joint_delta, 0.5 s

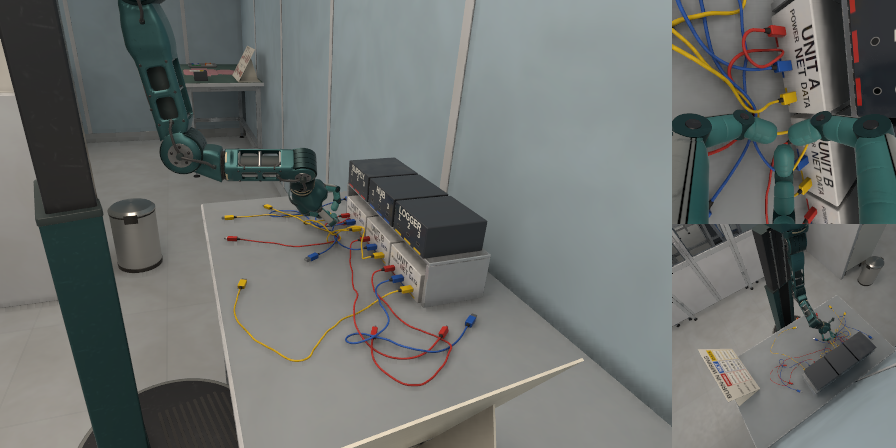R joints 25 2 88 39 -90 9, 499 -55 84, 75 9 -66, 48 -77 43, 13, tips 0 -16 133, 12 7 132, -13 8 132. Torso joints 827. Base. Camera -112 -1034 596, 48 77 -42, 85 -52 3

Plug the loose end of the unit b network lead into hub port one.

R586554427403355089513t500495503i507504504m495503504 B500500500
